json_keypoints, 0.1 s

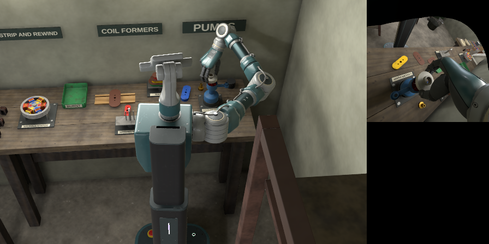R 532 -170 173, 1 0 -100, -73 69 -1, 52, tips 15 12 124, 23 79 125, 7 79 126, -10 43 56, -22 41 51. Base. Camera -1061 -71 1545, 69 1 -73, 3 -100 1
{"arm": {"points": [530.8, -169.2, 292.8, 558.3, -194.2, 173.2, 506.2, -144.9, 172.4], "thumb": [15.3, 12.3, 124.4], "index": [23.1, 79.1, 125.1], "middle": [7.0, 78.8, 125.9], "ring": [-9.8, 43.0, 56.2], "little": [-21.7, 41.5, 50.8]}, "base": [0.0, 0.0, 0.000]}

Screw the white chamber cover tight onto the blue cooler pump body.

{"arm": {"points": [536.9, -169.8, 288.9, 556.9, -189.8, 168.8, 515.7, -150.2, 168.9], "thumb": [17.2, 39.4, 119.2], "index": [21.5, 65.2, 123.1], "middle": [7.0, 65.5, 122.9], "ring": [-10.0, 42.8, 56.1], "little": [-21.2, 41.1, 50.9]}}
